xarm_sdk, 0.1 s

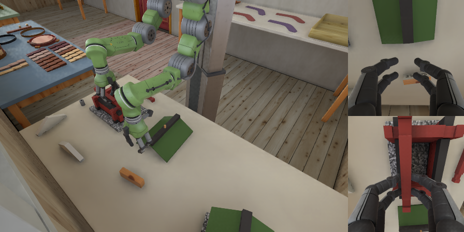R 442 86 140, -1 0 -100, -86 -52 1, 16, tips 19 -16 146, 18 17 146, -18 16 146, -18 -16 146. L 365 399 110, 0 0 -100, -49 87 0, 33, tips 19 25 146, 18 -24 147, -18 -25 147, -18 25 146. Base. Camera 390 912 756, -23 -68 -70, -95 33 0
right.set_servo_cartesian([441.7, 86.3, 140.5, 179.7, 0.2, -59.0])
right.set_gripper_position(109)
right.move_thumb(18.7, -15.6, 146.1)
right.move_index(18.4, 16.6, 146.0)
right.move_middle(-18.4, 16.3, 146.2)
right.move_ring(-18.4, -15.9, 146.2)
left.set_servo_cartesian([364.8, 398.6, 110.3, 180.0, 0.0, -150.4])
left.set_gripper_position(223)
left.move_thumb(18.6, 24.8, 146.4)
left.move_index(18.4, -24.3, 146.7)
left.move_middle(-18.4, -24.8, 146.5)
left.move_ring(-18.4, 24.6, 146.4)
base.move(0.0, 0.0, 0.0)

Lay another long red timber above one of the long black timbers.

right.set_servo_cartesian([455.5, 91.7, 136.6, 180.4, 0.2, -59.0])
right.set_gripper_position(10)
right.move_thumb(18.8, -3.7, 140.9)
right.move_index(18.4, -1.4, 138.7)
right.move_middle(-18.4, -1.8, 139.1)
right.move_ring(-18.4, 1.4, 138.9)
left.set_servo_cartesian([364.3, 398.1, 110.6, 179.9, 0.1, -150.4])
left.set_gripper_position(222)
left.move_thumb(18.6, 24.9, 146.5)
left.move_index(18.4, -23.9, 146.6)
left.move_middle(-18.4, -24.9, 146.5)
left.move_ring(-18.4, 24.0, 146.3)
base.move(0.1, 0.1, 0.0)
